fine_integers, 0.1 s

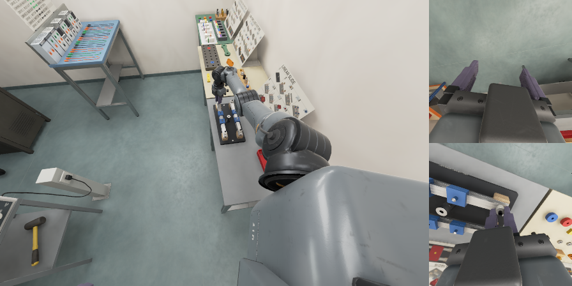R 313 -815 944, 0 -1 -100, 77 -63 0, 18. L 580 274 968, 0 0 -100, 0 -100 0, 94. Base. Head -77 60. Camera 175 -65 1672, 11 -49 -87, -98 -22 0
31342,-81473,94389,28358,13409,-118,1765,57960,27442,96837,31410,-2,5,9400,0,0,0,-13501,10503

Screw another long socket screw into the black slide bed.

31330,-81459,94383,27354,15425,-36,0,57918,27499,96865,31416,-1,3,9400,-5,4,0,-13486,10506
